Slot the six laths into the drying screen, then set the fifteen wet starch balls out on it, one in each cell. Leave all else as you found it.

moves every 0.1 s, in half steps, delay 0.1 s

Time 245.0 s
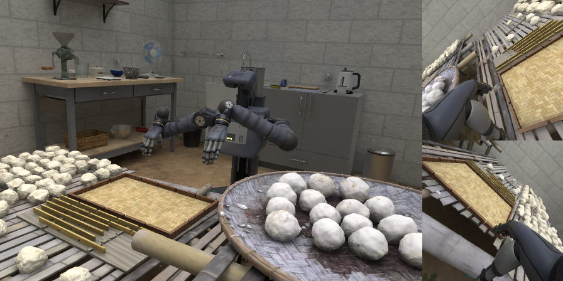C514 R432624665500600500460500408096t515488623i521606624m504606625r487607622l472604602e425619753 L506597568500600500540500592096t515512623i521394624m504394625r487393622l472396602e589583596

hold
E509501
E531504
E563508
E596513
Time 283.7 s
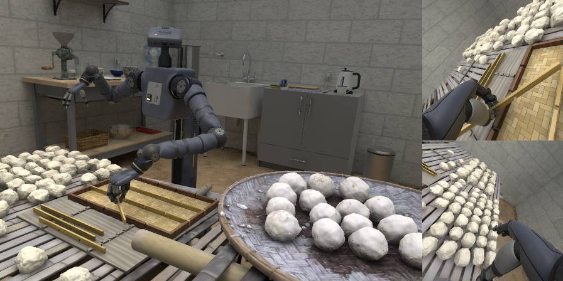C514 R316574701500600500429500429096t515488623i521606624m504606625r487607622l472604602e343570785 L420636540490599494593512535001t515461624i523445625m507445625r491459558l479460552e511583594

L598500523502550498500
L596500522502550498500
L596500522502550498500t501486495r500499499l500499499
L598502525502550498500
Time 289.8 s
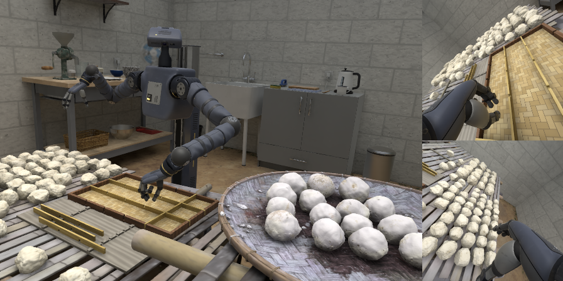C514 R316574701500600500429500429096t515488623i521606624m504606625r487607622l472604602e343569785 L446635544492600500599508489012t515467624i524439625m506440626r490460564l479461558e524571595

L401500465498448504500r500500502
L398500467498450504500
L398500467498450504500
L399500465496448504500
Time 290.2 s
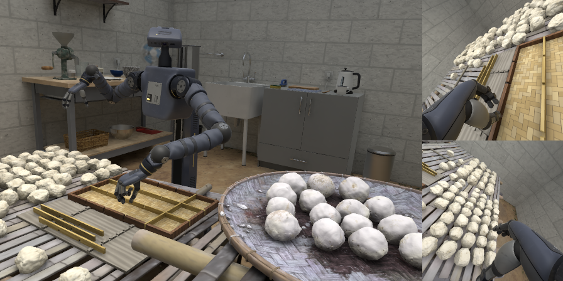C514 R316574701500600500429500429096t515488623i521606624m504606625r487607622l472604602e343569785 L424635537490599497596510526012t515467624i524439625m506440626r490460566l479461560e513578592

L399500465496448504500
L397498465498448504500
L397500465498448504500
L399502465496450502500
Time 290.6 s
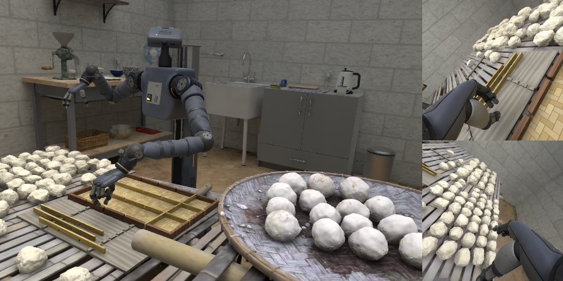C514 R316574701500600500429500429096t515488623i521606624m504606625r487607622l472604602e343569785 L403635529490599492579513560012t515467624i524439625m506440626r490460566l479461560e494588590

L406508468496452502500
L418514473498458502500
L447526483498472500500
L475532492498486500500
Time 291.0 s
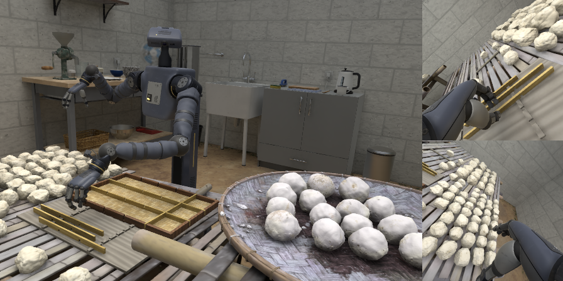C514 R316574701500600500429500429096t515488623i521606624m504606625r487607622l472604602e343569785 L383636522491599488554515583012t515467624i524439625m506440626r490460566l479461560e467594593

L492524497
hold
hold
hold
